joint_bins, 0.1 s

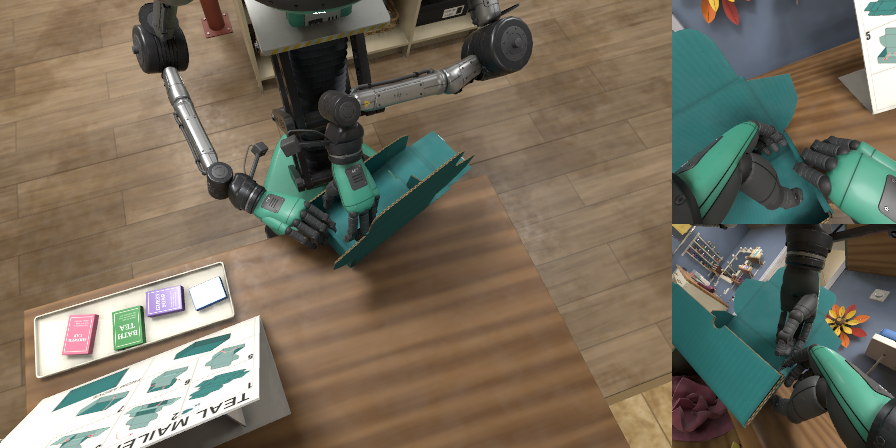R joints -16 25 -3 109 99 -37 -81, 422 -135 845, 46 49 -74, 51 53 67, 26, tips 15 29 124, 23 76 126, 4 64 125, -12 65 122, -27 67 109. L joints 56 14 -80 104 16 -90 102, 432 -98 896, 6 -25 -97, -97 -26 1, 64, tips 15 -7 125, 21 -86 125, 3 -86 126, -13 -87 121, -27 -89 109. Torso joints 305. Base. Camera 700 -198 1598, -35 12 -93, 32 95 1

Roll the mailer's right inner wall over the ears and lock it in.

128 128 128 128 128 128 128 30 128 128 128 128 128 128 128 128 128 128 128 128 128 128 128 130 126 127 124 130 130 123 170 128 128 128 128 128 128 128 128 128 128 128 128 128 128 128 128 128 128 128
